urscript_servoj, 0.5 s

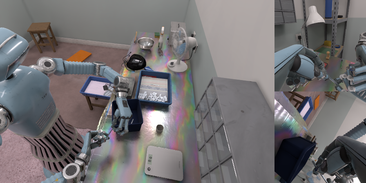R joints 49 76 -60 114 -19 30 1, 475 -51 196, 82 51 -25, -55 82 -13, 0, tips 19 76 126, 19 94 127, 6 65 80, -10 65 57, -22 63 51. L joints 55 48 -34 98 100 -58 10, 522 -16 244, -46 -41 -79, -65 76 -1, 10, tips 25 -80 126, 24 -95 126, 7 -119 127, -9 -63 65, -21 -61 57. Torso joints 346. Camera 685 -384 953, -10 67 -74, 99 17 3
servoj([0.8549, 1.3257, -1.0537, 1.9932, -0.3322, 0.5298, 0.0194]) # right
rq_move(255) # right
set_thumb([0.019, 0.076, 0.126]) # right
set_index([0.019, 0.094, 0.127]) # right
set_middle([0.006, 0.065, 0.080]) # right
set_ring([-0.010, 0.065, 0.057]) # right
set_little([-0.022, 0.063, 0.051]) # right
servoj([0.9668, 0.8442, -0.5939, 1.7030, 1.7456, -1.0129, 0.1754]) # left
rq_move(231) # left
set_thumb([0.025, -0.080, 0.126]) # left
set_index([0.024, -0.095, 0.126]) # left
set_middle([0.007, -0.119, 0.127]) # left
set_ring([-0.009, -0.063, 0.065]) # left
set_little([-0.021, -0.061, 0.057]) # left
set_torso([0.346])

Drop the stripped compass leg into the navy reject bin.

set_thumb([0.018, 0.084, 0.123]) # right
set_index([0.019, 0.085, 0.124]) # right
set_middle([0.007, 0.064, 0.076]) # right
set_ring([-0.011, 0.065, 0.057]) # right
set_little([-0.021, 0.062, 0.051]) # right
servoj([0.9706, 0.8452, -0.5915, 1.6989, 1.7495, -1.0172, 0.1738]) # left
rq_move(255) # left
set_thumb([0.025, -0.082, 0.125]) # left
set_index([0.024, -0.092, 0.125]) # left
set_middle([0.007, -0.118, 0.127]) # left
set_ring([-0.009, -0.063, 0.064]) # left
set_little([-0.020, -0.061, 0.057]) # left
